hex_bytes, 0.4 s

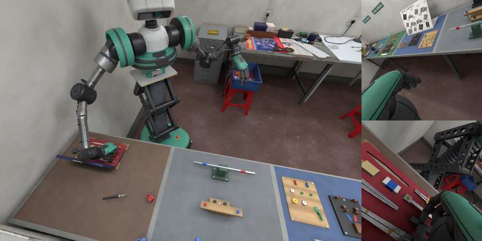R -390 864 486, 10 100 0, 21 -3 98, 1, tips 18 34 106, 19 55 108, 7 45 63, -10 43 56, -22 42 50. L 357 573 872, 0 100 -1, -57 1 82, 96, tips 15 12 123, 21 -106 124, 4 -106 125, -13 -107 122, -28 -104 102. Base. Camera 1659, 2 74 67, 100 -2 0

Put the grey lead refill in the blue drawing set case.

8037FC806800800800FFF7FC8157F8800800800800800800800800800800800800800800800800800800000800800800800800800800800800800800800800800800800800800
